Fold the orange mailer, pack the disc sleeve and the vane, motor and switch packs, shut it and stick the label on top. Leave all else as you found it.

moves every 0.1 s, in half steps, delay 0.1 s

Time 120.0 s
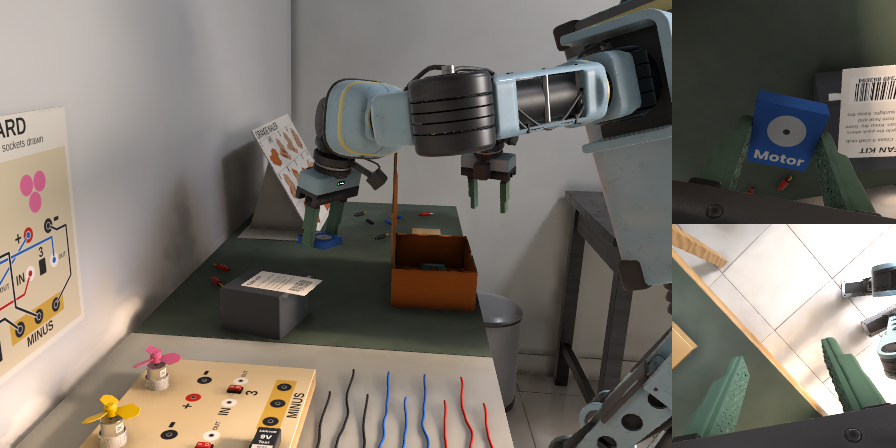C515 R586587599512598517583500445060e623529651 L496583509483598512440500420049e546519432

B476489578
B477489578
L501500501 B478489574
B479490569
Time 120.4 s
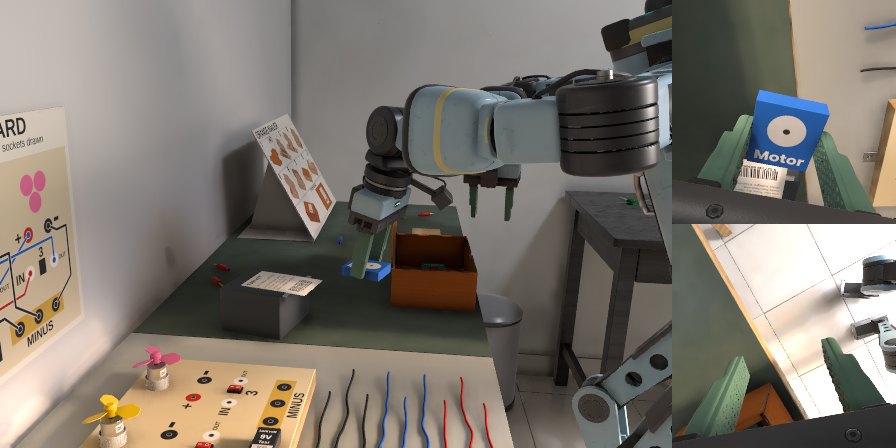C515 R583587580507598520594500466060e607529639 L518582471481598508460500408049e583518408

B481491563
B483492555
B486494546
B489496535
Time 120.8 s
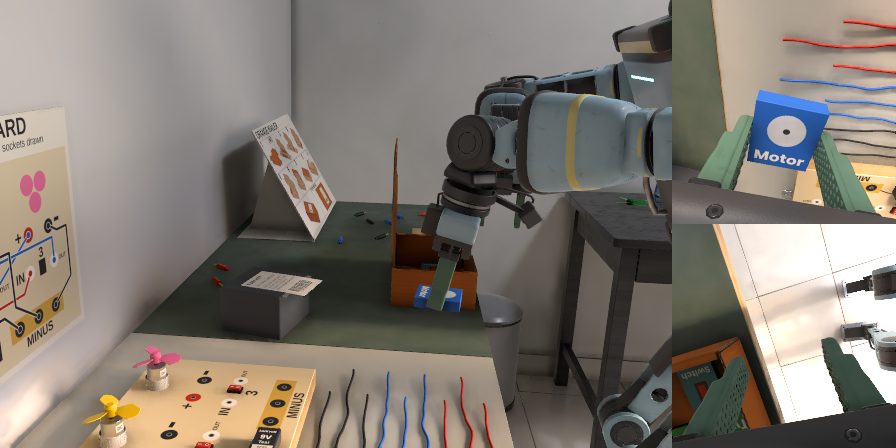C515 R584587567504598521598500482060e599529631 L537582449480598505476500403049e607519399

B493497524
B497498512
hold
hold
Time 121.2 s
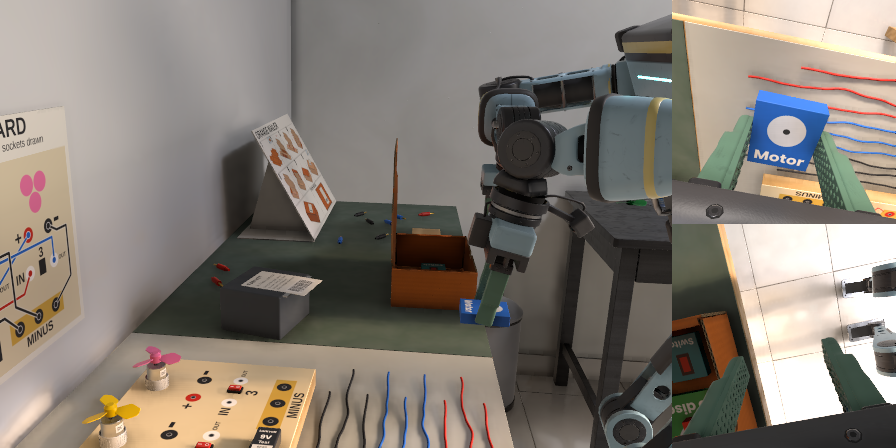C515 R585587561502598521599500490060e595529626 L548582439479598504484500401049e622519395

hold
hold
hold
hold
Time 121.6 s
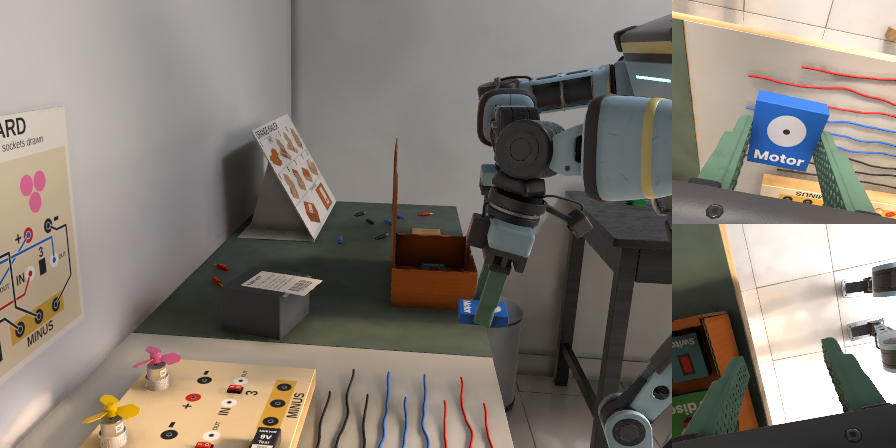C515 R585587561502598521599500490060e595529626 L547583439480598503484500401049e621519395

hold
E497500
E482500
E455499
E423497
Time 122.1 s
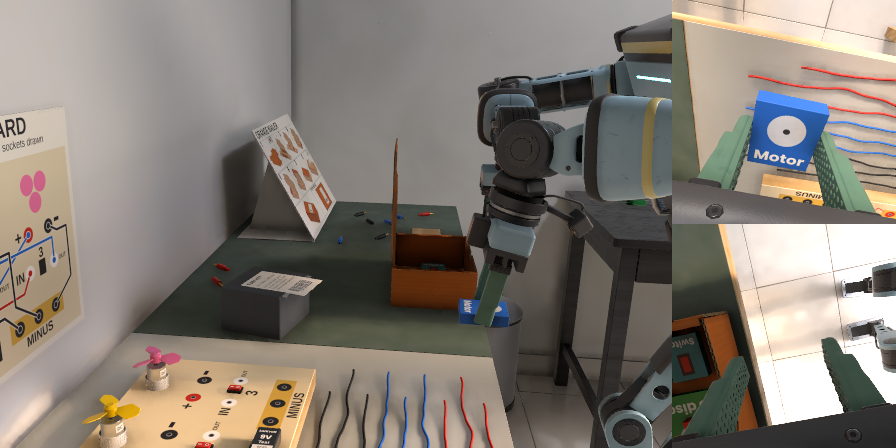C515 R585587561502598521599500490060e595529626 L547583439479598503484500401049e621519395

E392496
E368494
E351494
E345494
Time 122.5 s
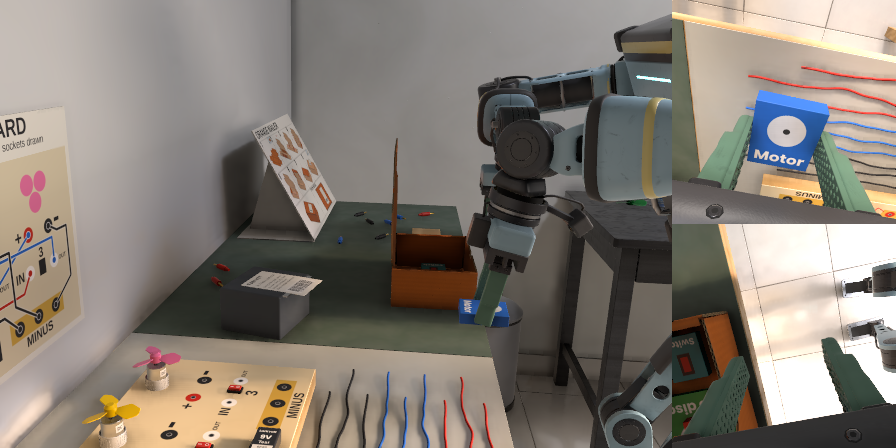C515 R585587561502598521599500490060e595529626 L547583439480598503484500401049e621519395

E348494
E362495
E385495
E415497
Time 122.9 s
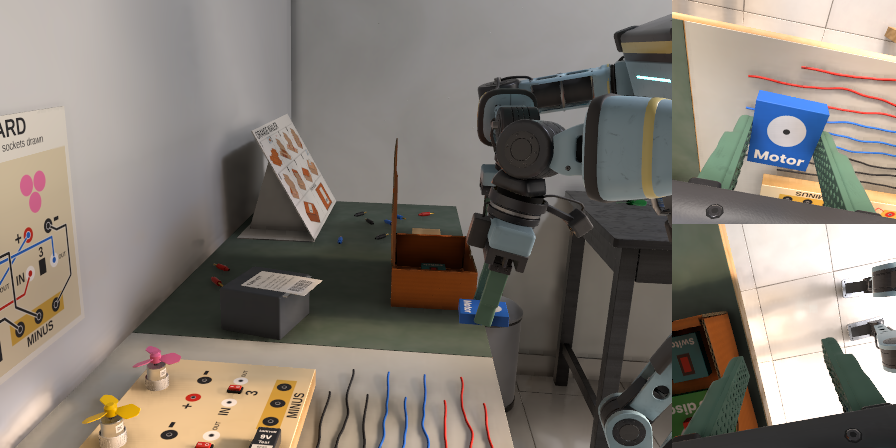C515 R585587561502598521599500490060e595529626 L547583439480598503484500401049e621519395

E450498
hold
hold
hold
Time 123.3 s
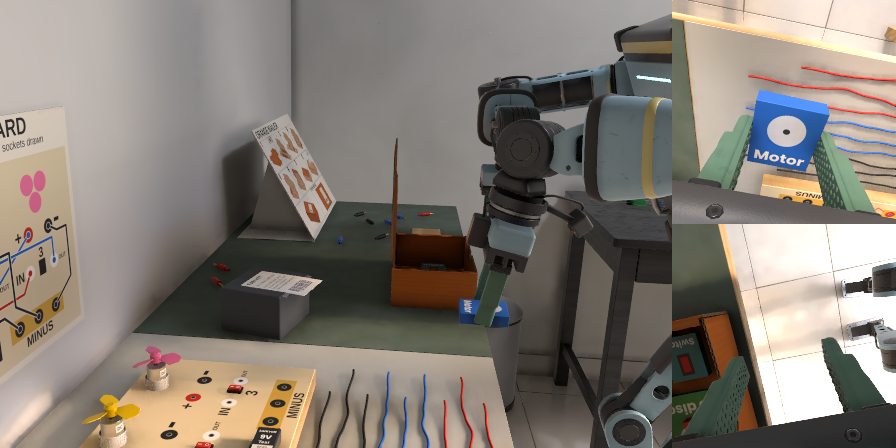C515 R585587561502598521599500490060e595529626 L547583439480598503484500401049e621519395

hold
hold
hold
L501486527
L501474559501500497500
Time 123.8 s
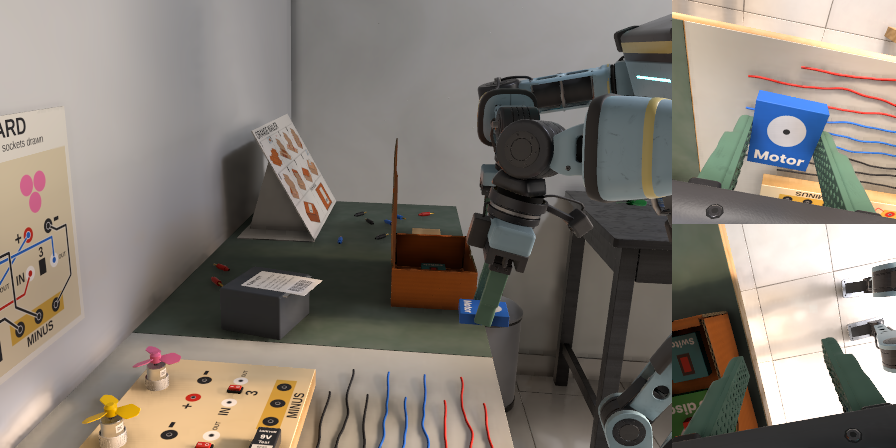C515 R585587561502598521599500490060e595529626 L548582440480598503484500401049e621519395

L500478589
L498490602
L499498610502500499500
L500502608
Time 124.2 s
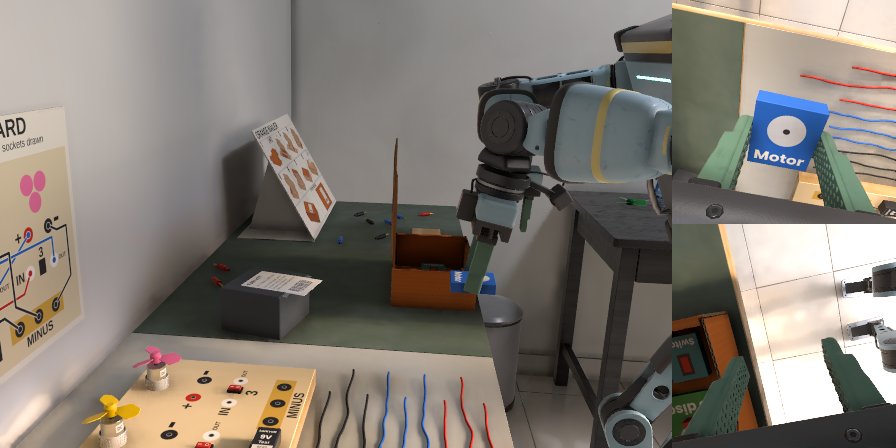C515 R585587561502598521599500490060e595529626 L547579460481598504484501401049e612521400

L502504609501500497500e432512556
L502506607
L500506608
L502506607500498500500
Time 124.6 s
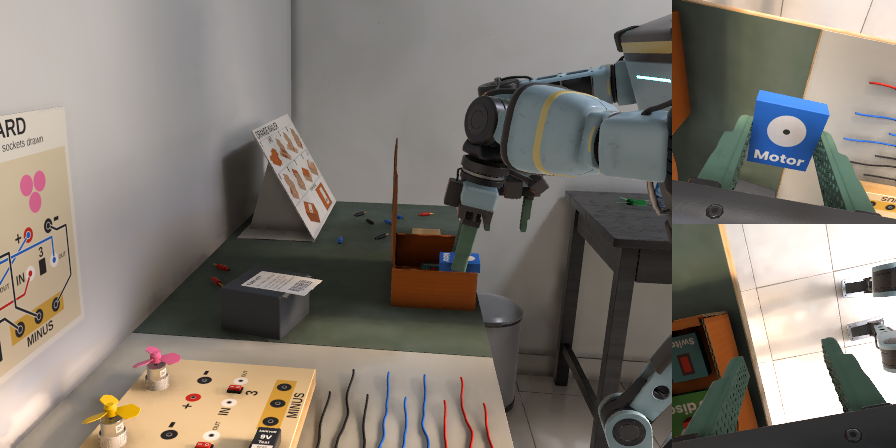C515 R585587561502598521599500490060e595529626 L547580486482598505484502401049e594525416

L502506609
L501506605501498502500
L502508607501496502500
L504508606499496503500
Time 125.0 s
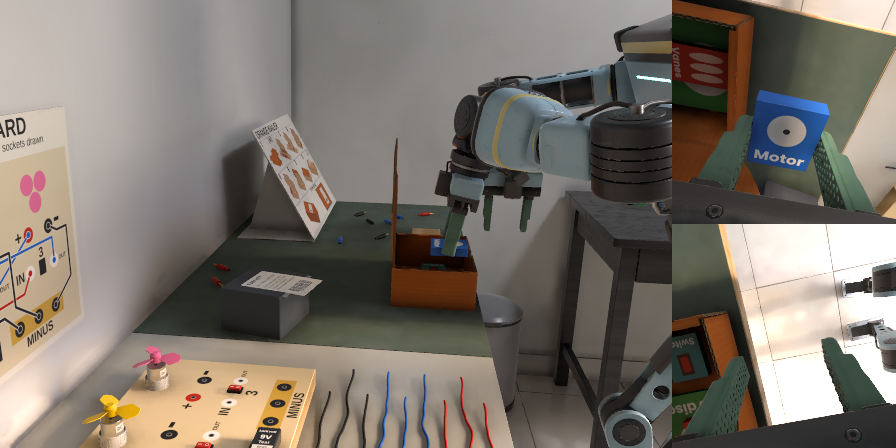C515 R585587561502598521599500490060e595529626 L547581509481598504486502401049e582529434

L502508609
L502510602499496503500
L502518590
L503520573499498503500
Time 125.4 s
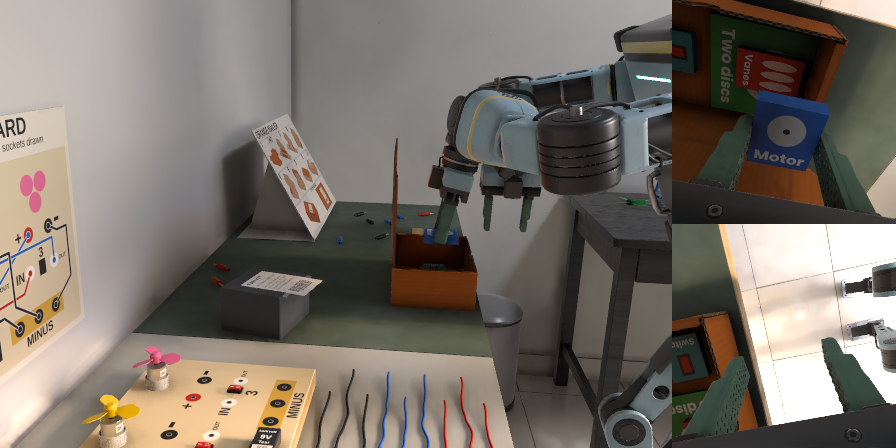C515 R585587561502598521599500490060e595529626 L547583529480598503489500401049e576530451

L501514542
hold
L500500500
hold
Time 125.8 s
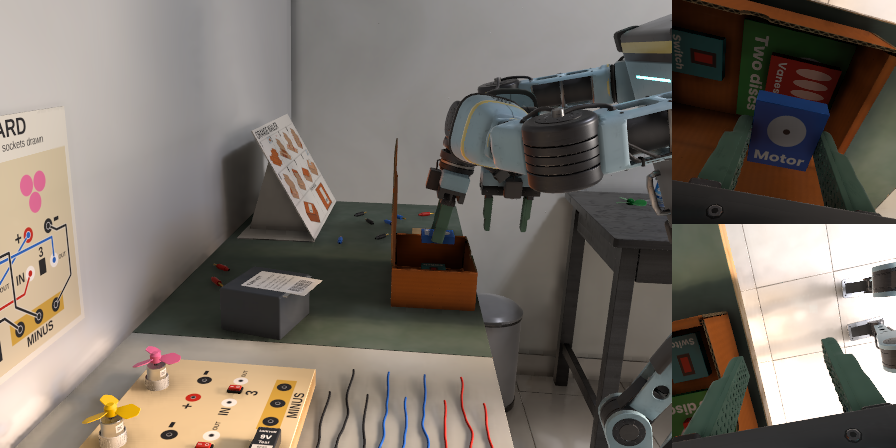C515 R585587561502598521599500490060e595529626 L547586537479598502489500401049e575532461

L500500500
hold
L500518500
L500550500
L501572502
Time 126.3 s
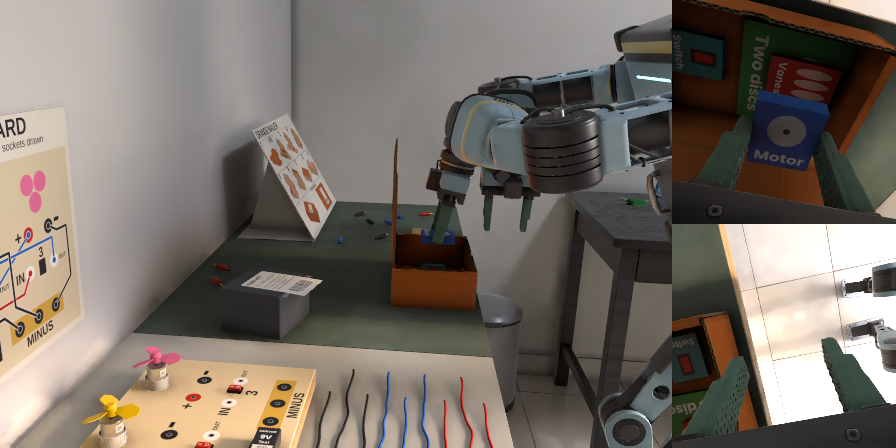C515 R585587561502598521599500490060e595529626 L547587537479598502489500401049e575533461

L501574502
L500562500
L500548500
L500532500
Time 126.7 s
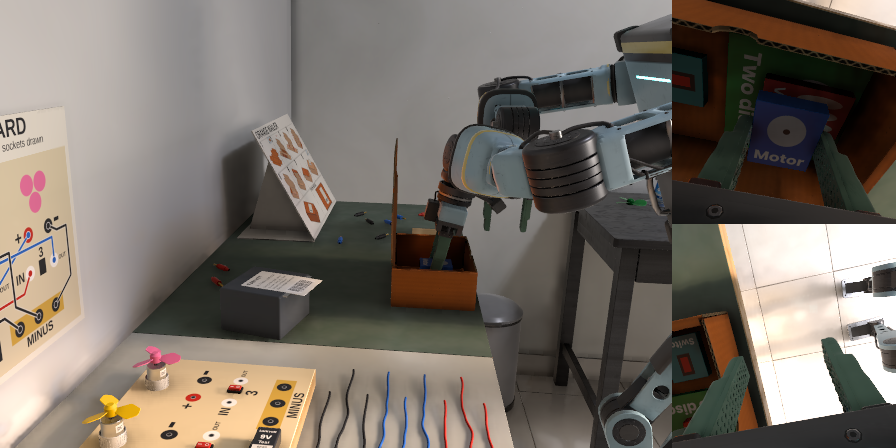C515 R585587561502598521599500490060e595529626 L547602537479598502489500401049e577540462

L500518500
L500510500500500500511
hold
hold
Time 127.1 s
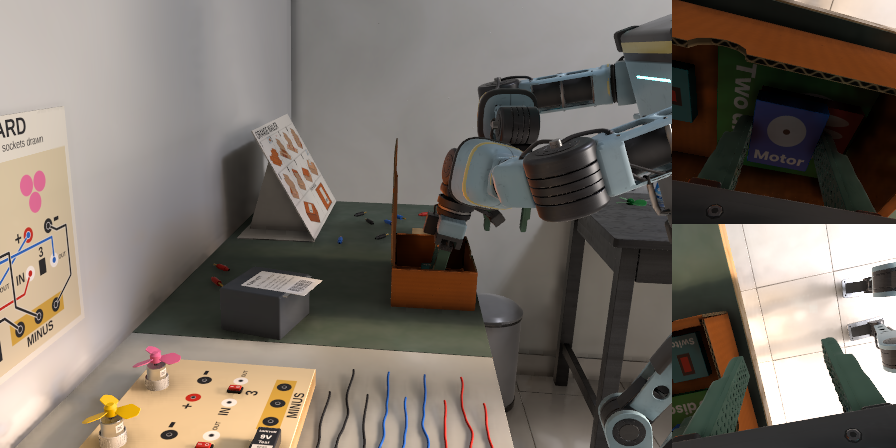C515 R585587561502598521599500490060e595529626 L547607537479598502489500401050e578542462

hold
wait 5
L500498500
hold
hold
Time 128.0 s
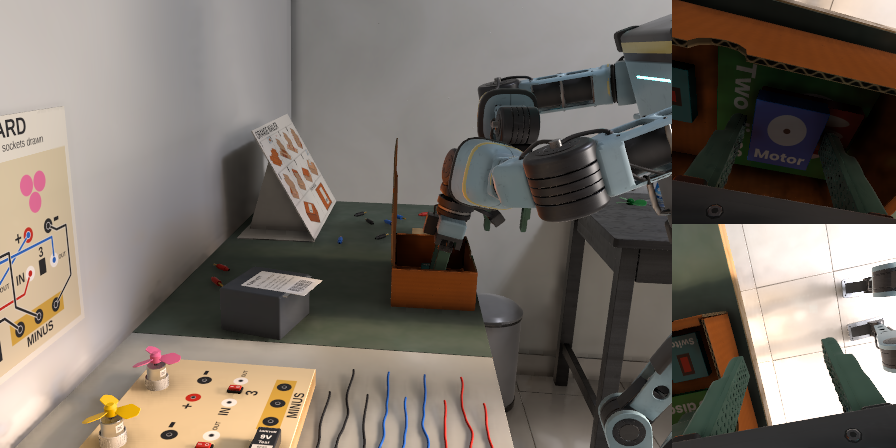C515 R585587561502598521599500490060e595529626 L547607537479598502489500401060e578542462

hold
R484480509496500499476 L502482499
R466462520490500501500 L502458499
R449450532485498501500 L500432500
R435448540485498499500 L498418501
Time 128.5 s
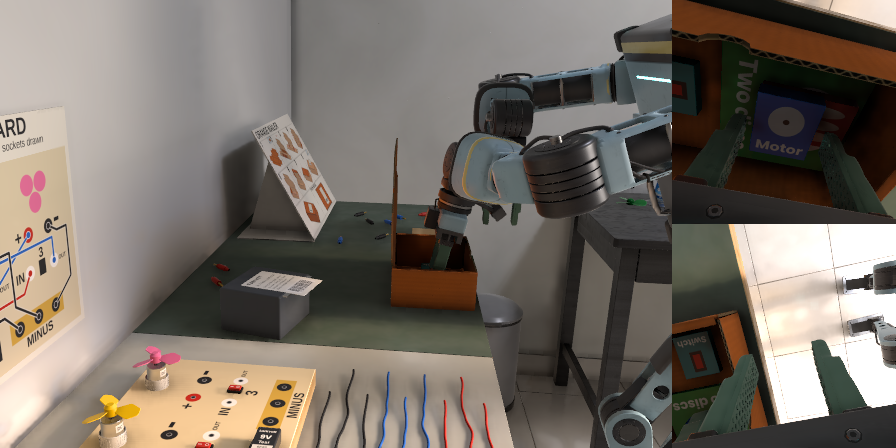C515 R580581564502599516599500490036e597525632 L548601537479598502489500401060e576538461

R425446546484500501500 L498416501
R423448547482500502500 L503422503503498497476
R421450547479502501500 L523440520524492484500
R421452547477504501500 L542458537549486471500
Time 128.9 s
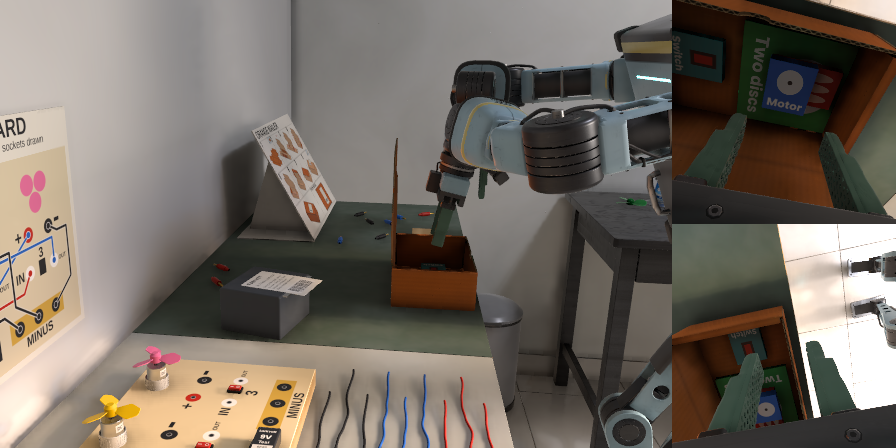C515 R566571572502600505600499491036e600521638 L548585537479598503490501401058e575531461

R420454545475504502500e514484523 L551466546562482465500
R418454546473506503500e509484516 L552458550566480463500
R418456546472508503500 L551452551568480463500
R423464540472508503500 L546448550568482463500
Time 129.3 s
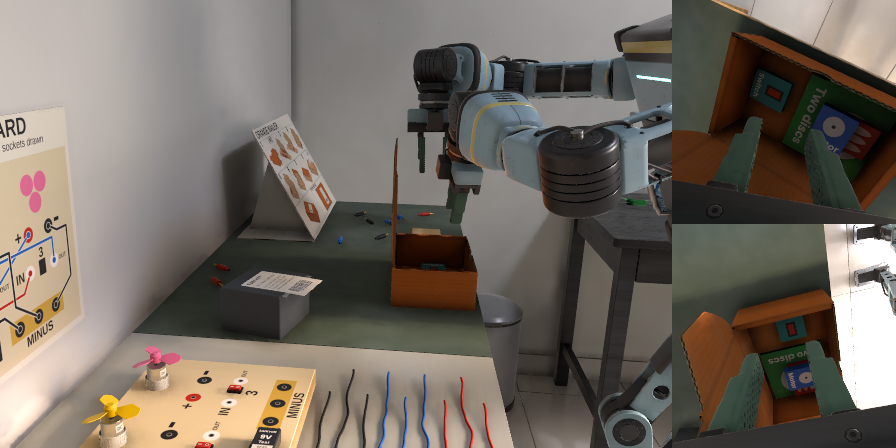C515 R546559584501599483599497487036e603518644 L559574548501588548510548413036e580542448

R436482530474508504500 L542440549568482463500
R451498516480506504500 L537434549567482461500
R473504509489504504500 L530428547566482459500
R490502501496502501500 L523424545566484459500
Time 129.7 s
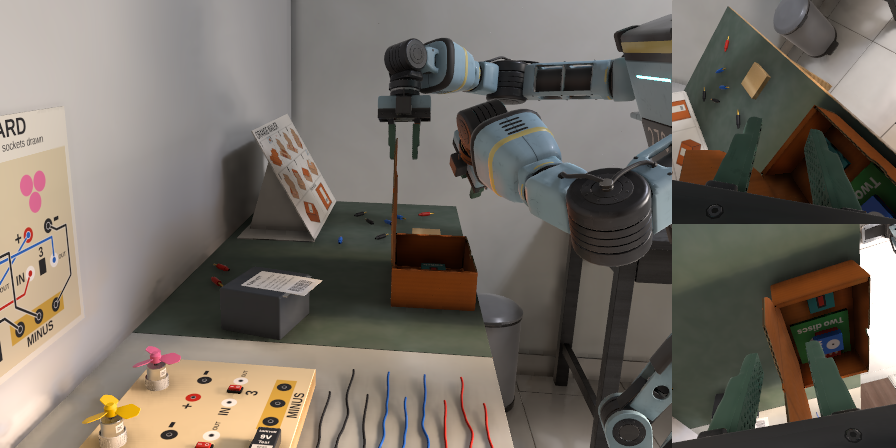C515 R534556589497594466598497483036e603519643 L567561559511552585538577448036e589556444

L516418543564486458500
L509414539563486456500
L499410534563486454500
L489410531560488453500
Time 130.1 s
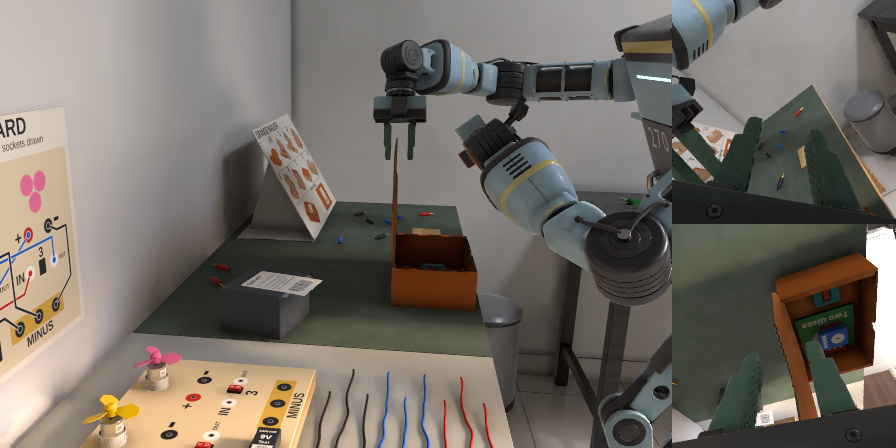C515 R533556589497594465598497482036e603519643 L570543567509503599566574491036e599570451

L479408526558490451500
L468408519555490450500
L457412510553492449500
L448416502551494449500
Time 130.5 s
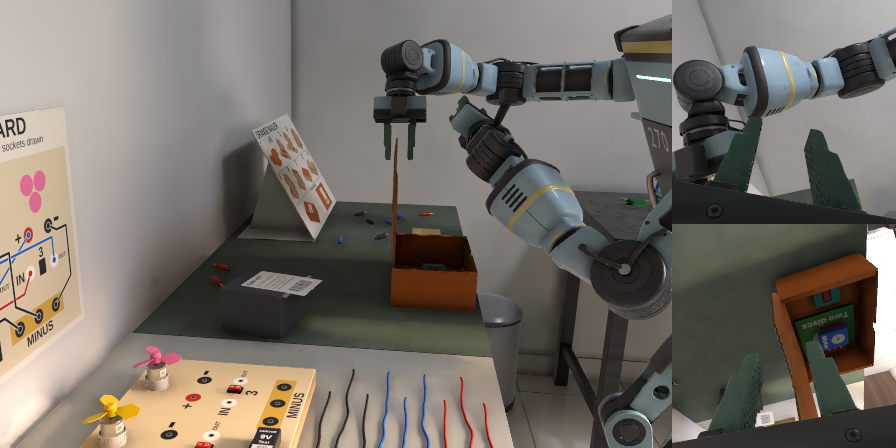C515 R533556589497594466598497482036e603519643 L565523572495461592588543523036e607580468

L440420497548496448500
L432426491546496447500
L422436482542498444500
L416444475542500442500
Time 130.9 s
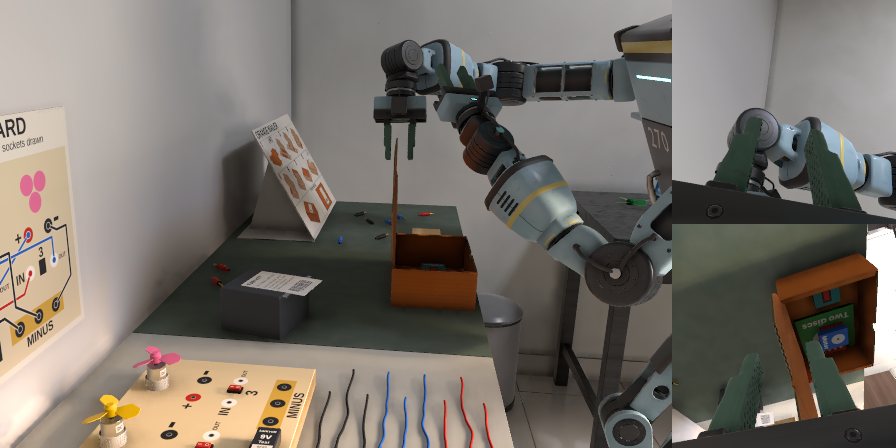C515 R533556589497594466598497482036e603519643 L551507571472437573594496533036e610581484

L411452468538500443500
L410464463534502444500
L407476455532502443500
R500500500 L406488451529504442500
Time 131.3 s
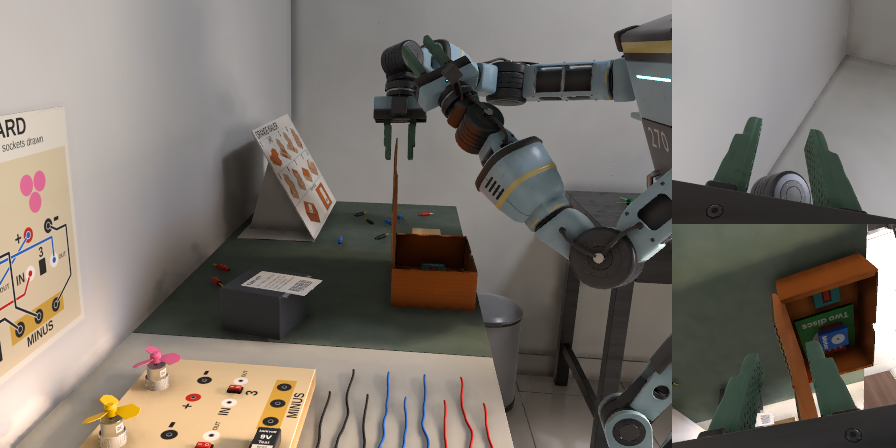C515 R533556589497594466598497482036e603519643 L534498564448436557585455526036e605577488

L409500448525504441500
L412512443522504440500e450460451
L417524441520506441500
L424536441516506440500
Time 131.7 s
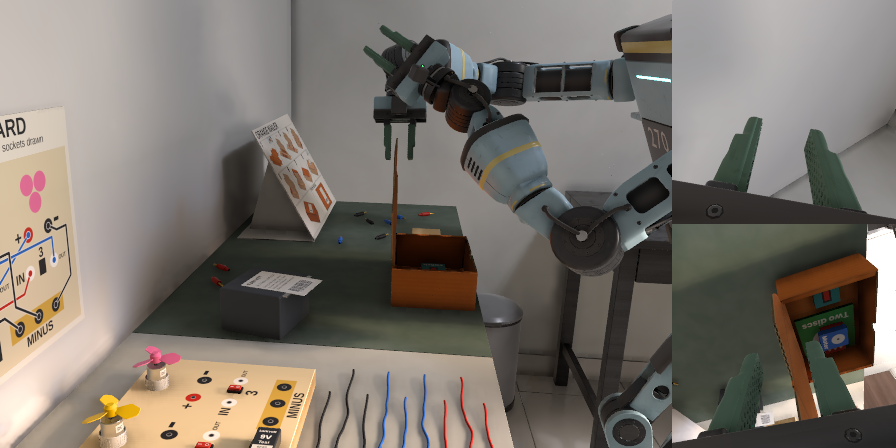C515 R533556589497594466598497482036e603520643 L512498551423457546552415508036e592566476

L430546437513506439500
L439556438511506439500
L448566439509506438500
L459572440506508437500
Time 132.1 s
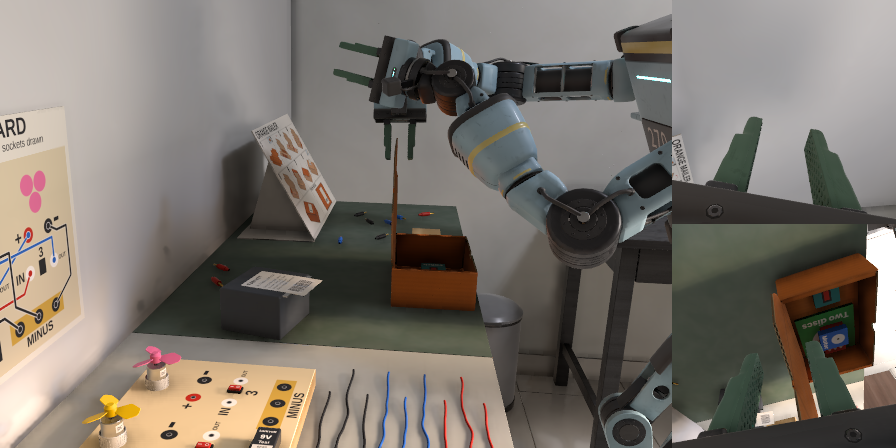C515 R533556589497594466598497482036e603519643 L497509537412490546510401497036e586558463

L472580442503508434500
L484586444499506433500e491470461
L499590448494506432500
L514592453492506431500
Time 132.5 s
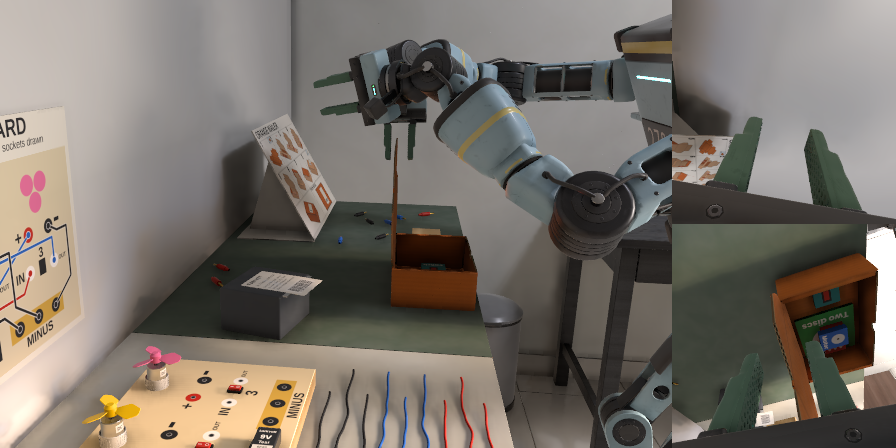C515 R533556589497594466598497482036e603519643 L492527524419531550461408495036e584551453

L528590459490506432500
L542586463487506430500
L558578466482504428500
L570568470479504429500
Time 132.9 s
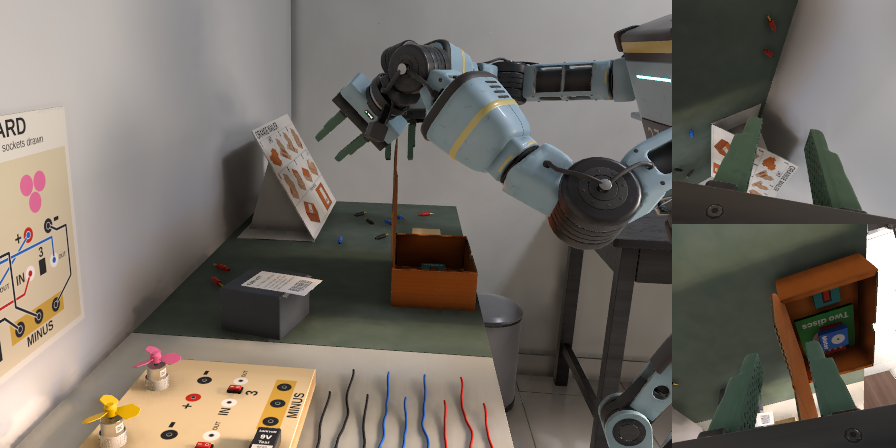C515 R533556589497594466598497482036e603519643 L499546515448570549420439503036e581545450

L580556475477504430500
L584542480477504432500
L578526489483504442500e487474511
L565514493489502455500e491474497
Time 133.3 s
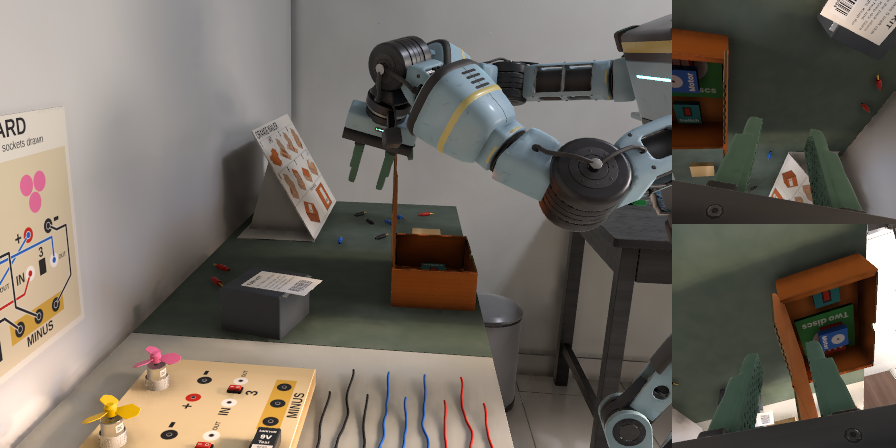C515 R533556589497594466598497482036e603519643 L517557510492592537401487511036e578540453

L538506494494500475500e496482493
hold
L503500501499500498500
hold
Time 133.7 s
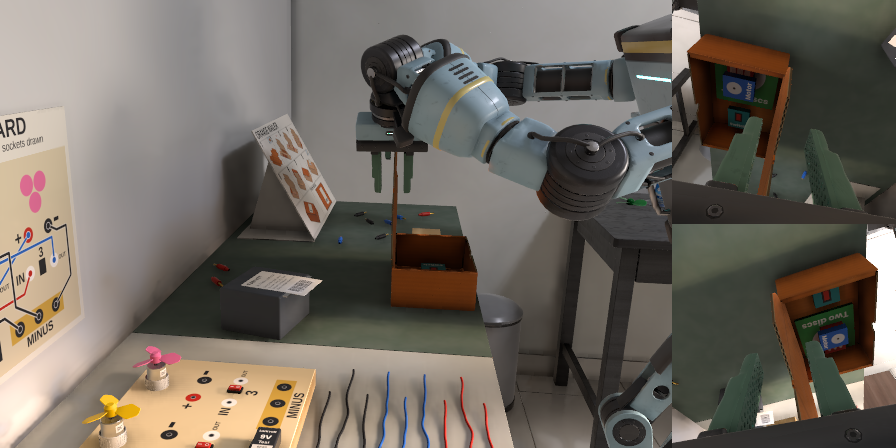C515 R533556589497594466598497482036e603519643 L524558509507594534401503511036e578538452

R499504498500498500497 L499504503500500500497
R495528491499494498500 L501528510e501502496
R492552484499490496493 L503552520501500497495e503510497
R494558481499492498500 L503558522
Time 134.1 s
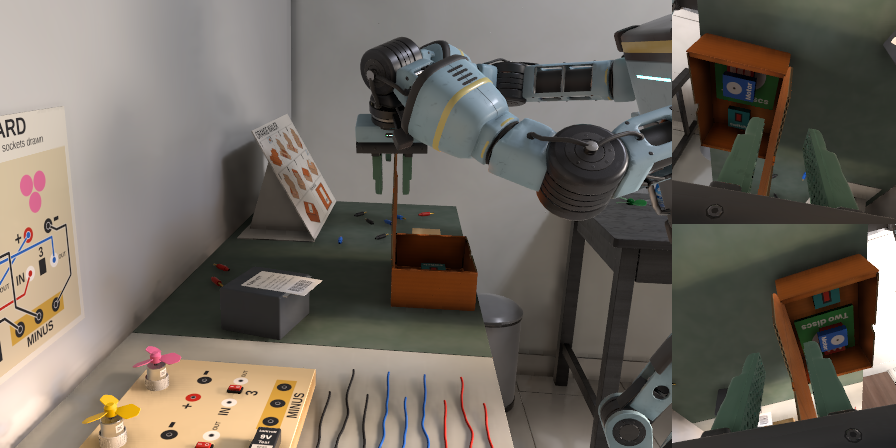C515 R533560588499594465599496485028e601522640 L524562511507594534401504511028e578539452

R496548482500498500491 L504548518500500500492
R500530487 L504528511
R501514496500500500480 L502512506500500500480
L501504502
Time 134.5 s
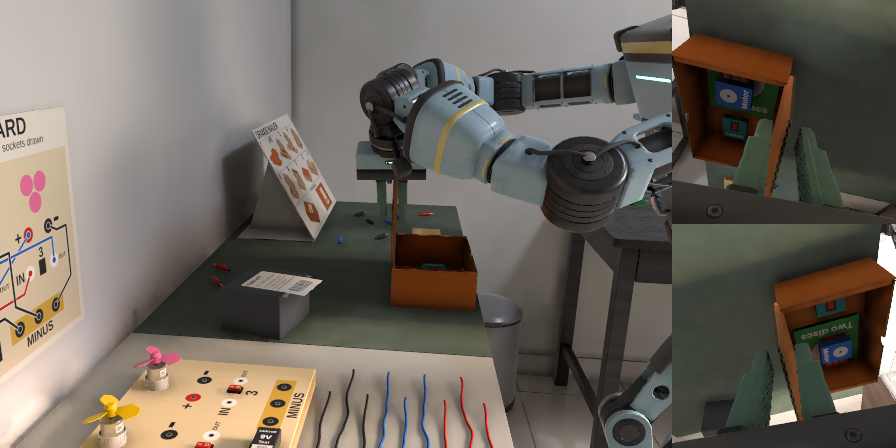C515 R532569585500594465599495487013e601525638 L524570514508594534401504512014e579542453

R500502500
hold
R502502499500502500500 L502502499500498500500
R508502497501514504500 L510502499499484504500
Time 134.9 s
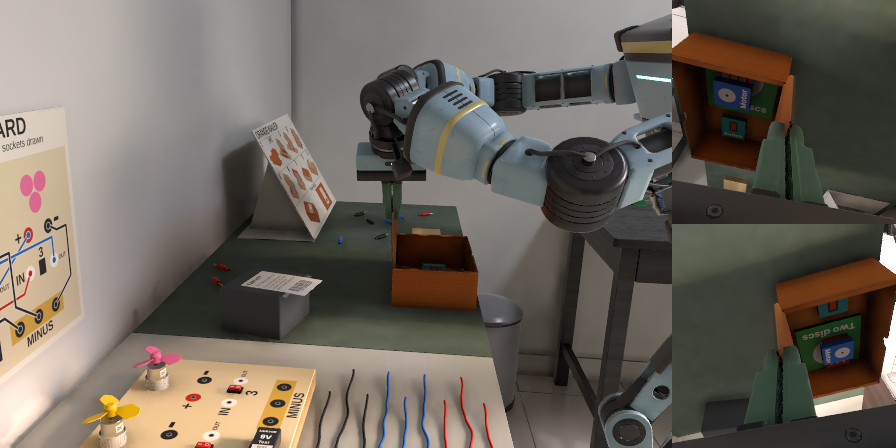C515 R532569585500594465599496488002e601525638 L524570514508594534401504511002e579542453

R518500496503528508500e523498537 L518502498499468509500
R521500493502546506500e528496539 L521502499498452507500
R520500491503560501500 L522502501498440501500
R518500490502568499500 L521502506499430498500
